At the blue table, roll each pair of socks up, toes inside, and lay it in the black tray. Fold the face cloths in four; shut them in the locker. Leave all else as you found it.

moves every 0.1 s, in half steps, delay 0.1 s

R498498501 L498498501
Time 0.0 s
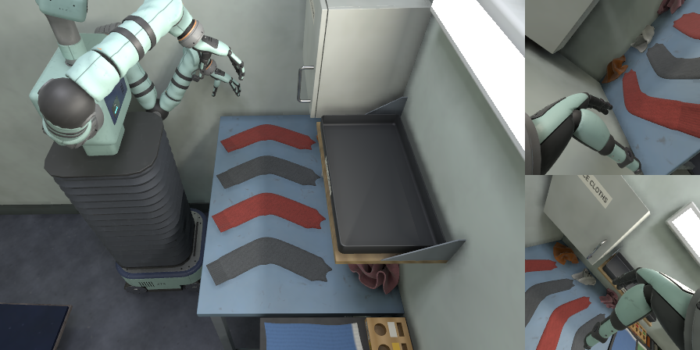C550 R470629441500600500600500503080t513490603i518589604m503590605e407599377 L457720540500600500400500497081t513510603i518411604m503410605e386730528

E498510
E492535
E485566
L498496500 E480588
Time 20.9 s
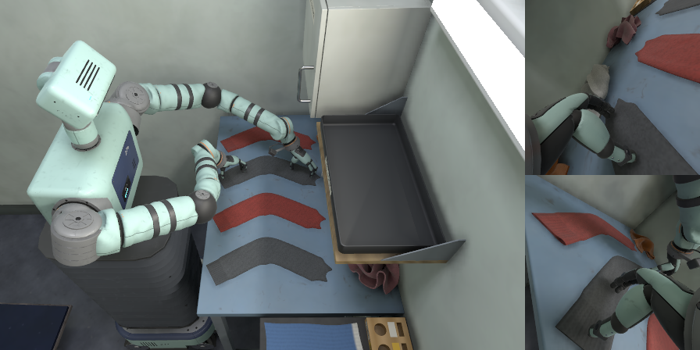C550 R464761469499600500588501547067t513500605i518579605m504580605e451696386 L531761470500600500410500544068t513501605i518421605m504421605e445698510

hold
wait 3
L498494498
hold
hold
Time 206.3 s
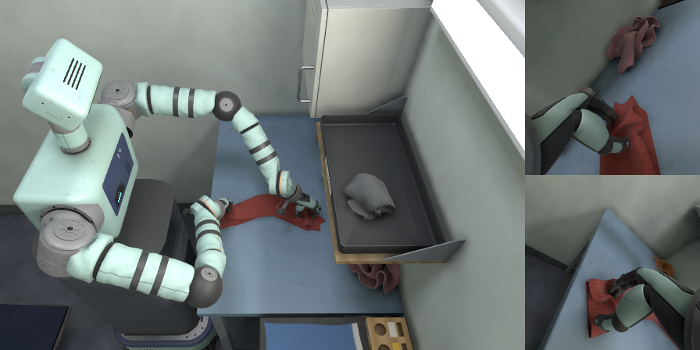C550 R458760420500600500539500592039t512513604i517566605m504566605e459693329 L532760420500600500400500497034t513484604i518437605m504437605e466670460

R496488500 L498488500
R498486500 L498486500
R498476500 L498478500500506500500
R498466500e512470503 L498470502500512500500
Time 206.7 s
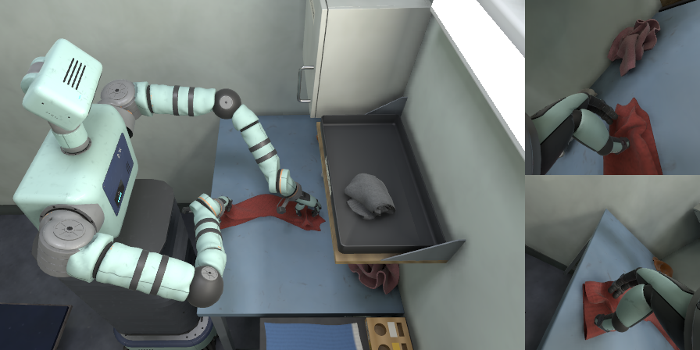C550 R458758420500600500539500592039t512513604i517566605m504566605e460692329 L532758419500600500400500497034t513484604i518437605m504437605e467669461

R498460502 L496464502500514500500
R500462496 L496466502500514500500
R517470473500496500500 L498476500500512500500
R533480449500494500500 L502486498500512500500e500492498
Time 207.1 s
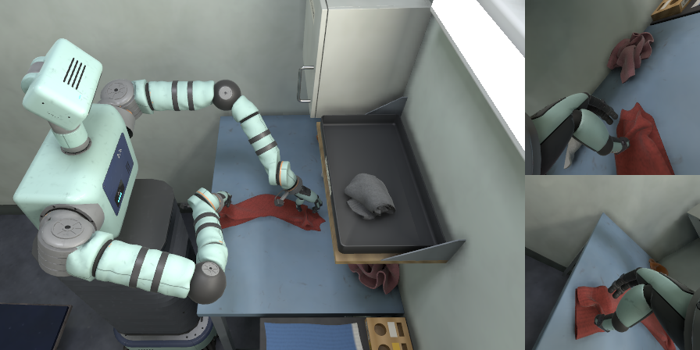C550 R459750419500600500539500592039t512513604i517566605m504566605e462685328 L532751420500600500400500508034t513484604i518437605m504437605e467663465

R540484438500492500500 L502492496500512500500
R542484438500492500500 L500492498500512500500
R540484440500492500500 L500490500500512500500
R542484440498492500500 L500490500498512500500
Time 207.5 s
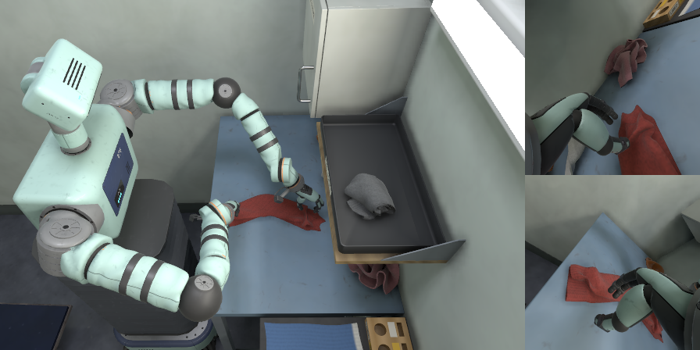C550 R468747405501600501533499594039t512513604i517566605m504566605e462676317 L532750419500600501401500517034t513484604i518437605m504437605e467662465

R540484440498492502500 L502490502498512500500
R540484440500494502500 L502490502500512500500
R540484440500494500500 L500490500500512500500
R540484438498492500500 L500490500500512500500
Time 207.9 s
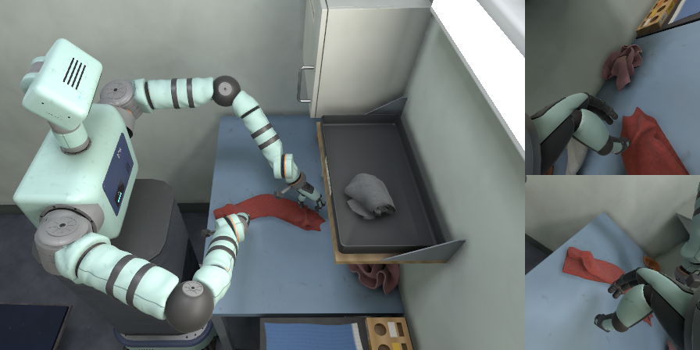C550 R477744392500600500528500596039t512513604i517566605m504566605e460664308 L533748419500600500404500526034t513484604i518437605m504437605e466661466

R540484440498492500500 L500492500500512500500
R539484446498494500500 L500492500500510500500
R523490466500496500500 L498494502500506500500
hold
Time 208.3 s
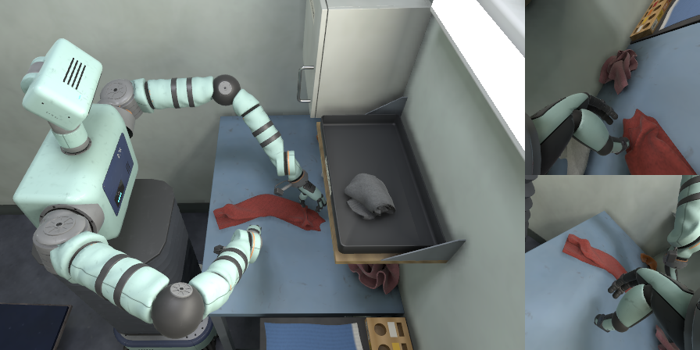C550 R487741379500600500524500597039t512513604i517566605m504566605e457655303 L534747419500600500406500534034t513484604i518437605m504437605e466661467

hold
hold
hold
R496496502
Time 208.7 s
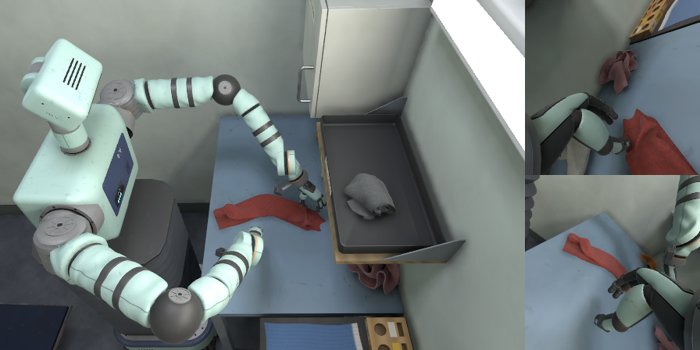C550 R487741379500600500523500597039t512513604i517566605m504566605e456656302 L534747419500600500406500534034t513484604i518437605m504437605e466660467

hold
L494496501
hold
hold
hold
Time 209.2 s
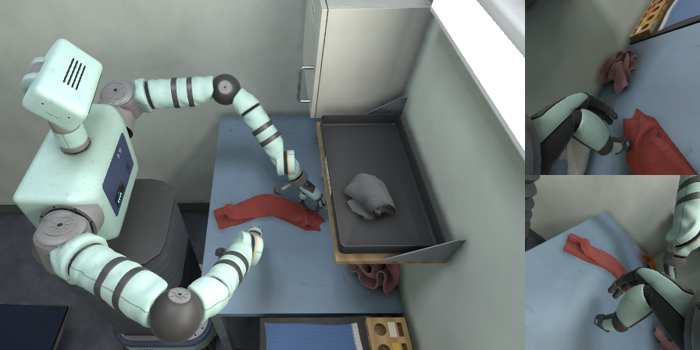C550 R487741379500600500523500597039t512513604i517566605m504566605e456656302 L534747419500600500406500534034t513484604i518437605m504437605e466660468

L502508496502504502500t500505500i500495500m500495500
L509520491501506506500
L511524489503506506500
L511524489503508506500
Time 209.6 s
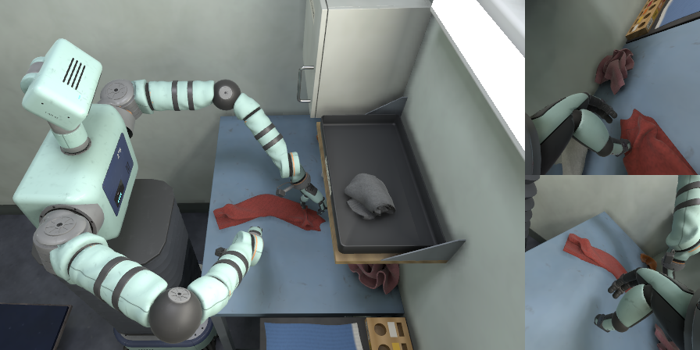C550 R487741379500600500523500597039t512513604i517566605m504566605e456656302 L536750418497600501407496537042t513488604i518433605m504433605e467664465

L511522489501508506500
L511522493502506504500
L504522496502504502500
L498520500
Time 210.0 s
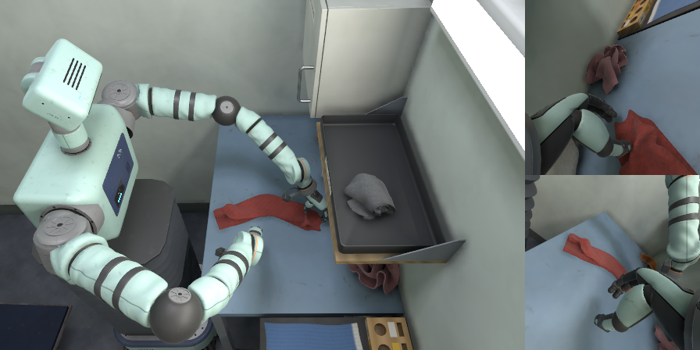C550 R487741379500600500523500597039t512513604i517566605m504566605e456656302 L538756416492600503410491542044t513489604i518433605m504432605e466675460

L496518502
L496516502
L496512502
L496506500
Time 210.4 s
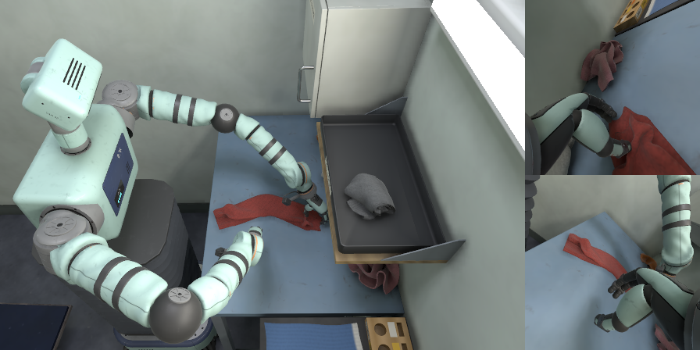C550 R487741379500600500523500597039t512513604i517566605m504566605e456656302 L538761416492600504410491542044t513489604i518433605m504432605e465680458

L496504500
L496504502
L496500502
hold
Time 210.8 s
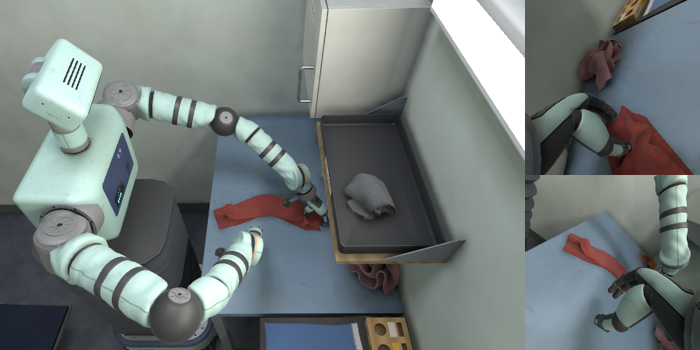C550 R487741379500600500523500597039t512513604i517566605m504566605e456656302 L539763416492600504410491542044t513489604i518433605m504432605e464682457

hold
Lt500496500i500503500m500503500
L494498503t500494500i500505500m500505500
L494498503498500498500
L494496501t500495500i500505500m500505500
L494496501498500498500t500496500i500505500m500505500
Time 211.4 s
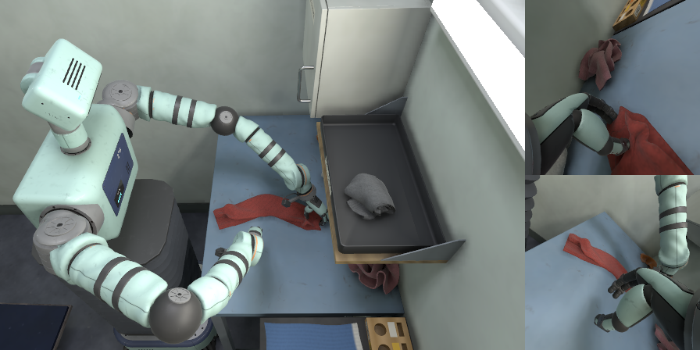C550 R487741379500600500523500597039t512513604i517566605m504566605e456656302 L538763416493600503410492542036t513485604i518436605m504436605e464682457

L494498501t500496500m500505500
L494498501500500498500t500496500i500504500m500505500
L494498501498500498500t500495500i500504500m500505500
L494498501498500498500t500495500i500504500m500505500
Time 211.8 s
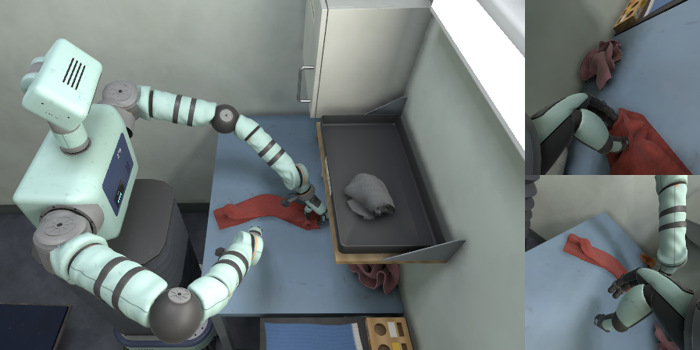C550 R487741379500600500523500597039t512513604i517566605m504566605e456656302 L538763416494600503410493542028t513482605i518441605m504442605e464681458

L494498503t500495500i500504500m500505500
L494500501498500498500t500494500i500504500m500505500
L496500502t500494500i500504500m500505500
L496500502500500498500t500494500i500505500m500505500
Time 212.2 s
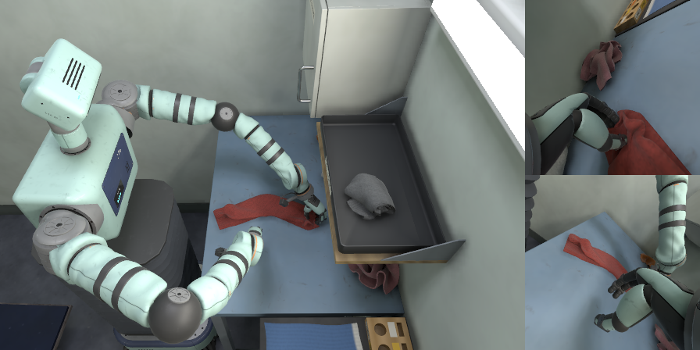C550 R487741379500600500523500597039t512513604i517566605m504566605e456656302 L537763417495600502409495542019t512479605i518446605m504448605e465680460

L494500501t500493499i500505500m500505500
L494500501498500498500t500492499i500505500m500505500
Li500505500m500505500
Lt501494500i500505500m500505500
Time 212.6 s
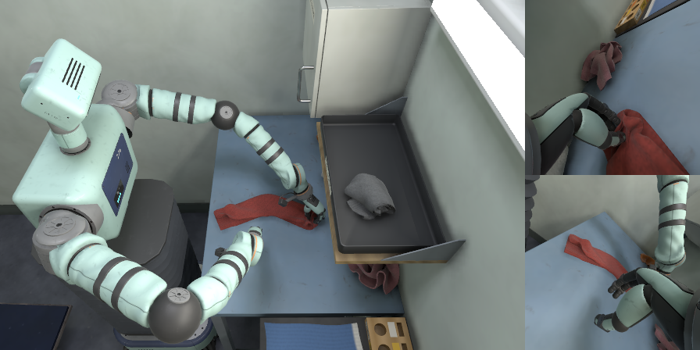C550 R487741379500600500523500597039t512513604i517566605m504566605e456656302 L537762417496600501409496542009t512473605i518451605m504453606e465679460

Lt501494500i500506500m500506500
Lt501499499i500506499m500506499
Lt501499499i500507498
Lt501491498i499505498m500503498
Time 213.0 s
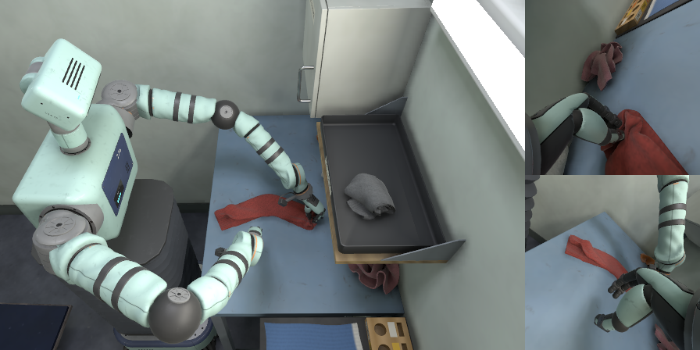C550 R487741379500600500523500597039t512513604i517566605m504566605e456656302 L537762417497600501409496542002t512471605i518455606m504458607e465679461

Lt502477492i498512495m500507496
Lt505465484i497520490m501511493
Lt506460477i498524486m501513491
Li499525486
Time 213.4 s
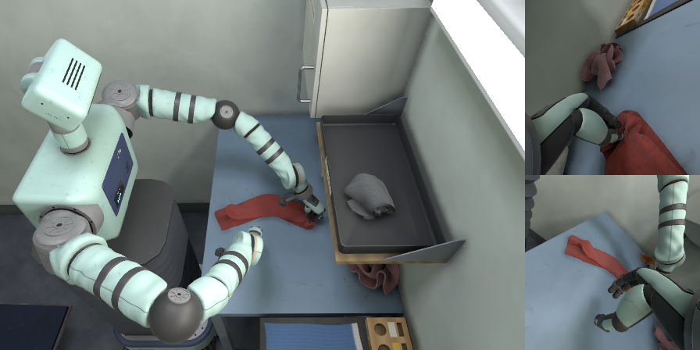C550 R487741379500600500523500597039t512513604i517566605m504566605e456656302 L537762417497600501409496542000t511470605i516457605m503459606e465679461

Lm502514492
R498498502
L496500502500500498500e501500492
L496492502498500496500m501514491e502484496
L492482503497500494500e505472507
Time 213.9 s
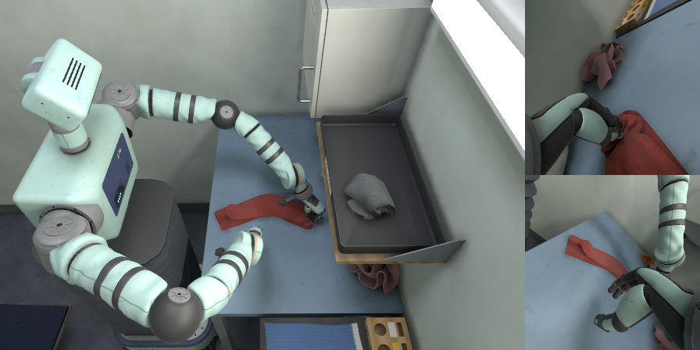C550 R487741379500600500523500597039t512513604i517566605m504566605e456656302 L537762417497600501409497542000t512469605i518458605m504459606e465678460

L489478505497500492500e505468513
L487474505497500492500e505470515
L485474505497500492500e502478520
L485476505497500492500e499488528
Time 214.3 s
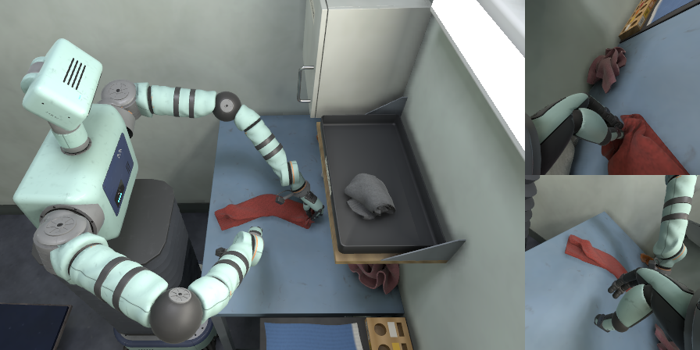C550 R487741379500600500523500597039t512513604i517566605m504566605e456656302 L536759417503600499409503542000t512469605i518459605m503459606e466671463

L481480506495500491500e496498540
L479480508493500489500e491508551
L479480508493500487500e487516553
L481478508493502485500e485520551
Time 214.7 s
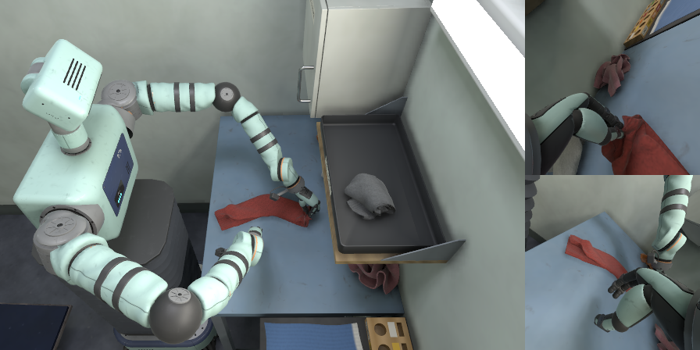C550 R487741379500600500523500597039t512513604i517566605m504566605e456656302 L533754418510599495410511542000t512468605i518459605m503459606e465670472

L481478508493502485500e483524549
L483480508493500485500e482522542
L489486505495500491500e488516523
Le498508504
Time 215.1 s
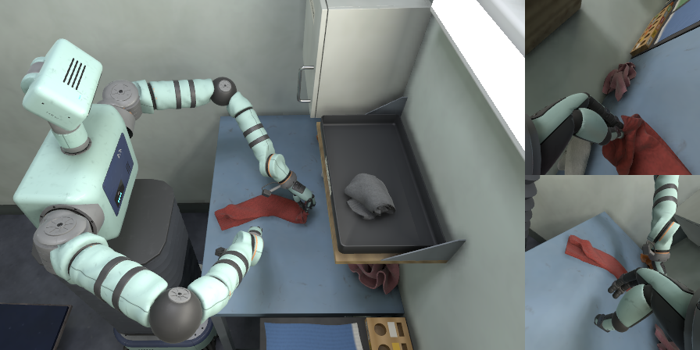C550 R487741379500600500523500597039t512513604i517566605m504566605e456656302 L530750420521597491412523541000t512468605i518459605m503459606e461674484

hold
hold
hold
hold
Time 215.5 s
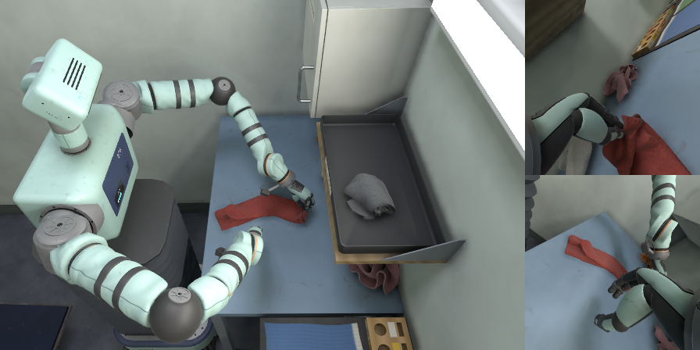C550 R487741379500600500523500597039t512513604i517566605m504566605e456656302 L530750420522597490412524541000t512468605i518459605m503459606e461675485

R512502501500504498500 L483498506495500489500
R528506499502508498500 L471498513492500481500
R534508499502510498500 L468496517490500477500
R534508499502510498500 L468496515488500477500
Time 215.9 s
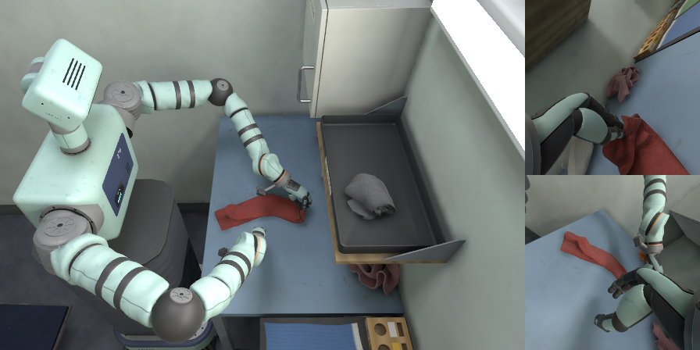C550 R490742379501600501526499597039t512513604i517566605m504566605e457658302 L527750421528595487414531540000t512468605i518459605m503459606e457680490

R534508499502510498500 L468496515488500477500
R532510497502510498500 L469498513490500477500
R534508497504510498500 L471504513492500481500e459546524
R534508497504510498500 L471510513491500485500e462540518
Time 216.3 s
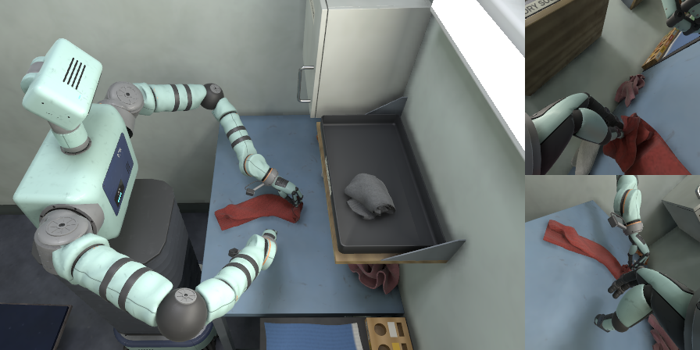C550 R498744379501600502533497594039t512513604i517566605m504566605e458662303 L521749424544588480421548537000t512468605i518459605m503459606e447692499

R534508497502510498500 L473512511493500485500
R534508497502510498500 L473512511493500487500
R534508497502510496500 L473514511493500487500
R532508497502508496500 L473514509493500487500
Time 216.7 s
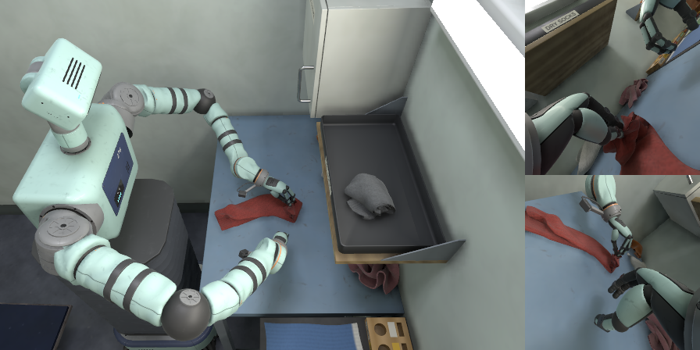C550 R507747378502600505540495592039t512513604i517566605m504566605e458667305 L516752427552582476426558534000t512468605i518459605m503459606e439700503

R532508497502508498500e506520517 L479516506497502492500
R532510497502510498500 L485518505498500496500
R534508497502510498500 L487520505498500496500
R532506499502510498500 L489518505
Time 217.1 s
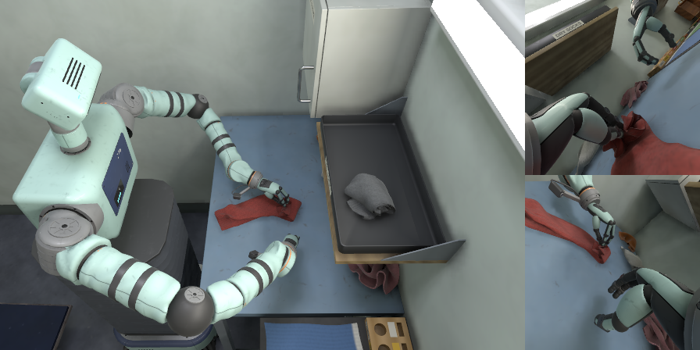C550 R514749378503600506546493589039t512513604i517566605m504566605e459671308 L512756429557578473430563533000t511468605i518460605m503458606e432707504

R518502500 L492510503
hold
hold
hold
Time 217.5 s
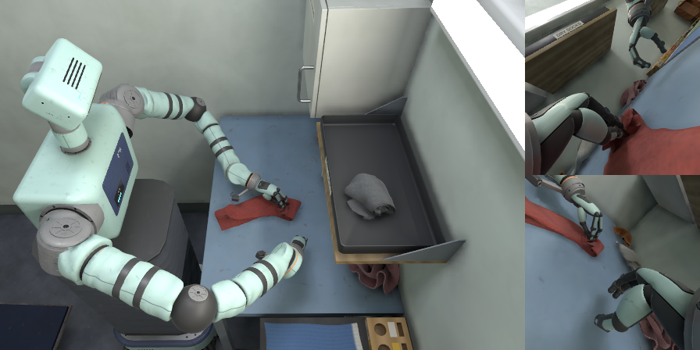C550 R519751378504600507550492586039t512513604i517566605m504566605e460674310 L511759429558577473431564533000t511468605i518460605m503458606e430709504

R498498500
hold
L500496498
L502496498
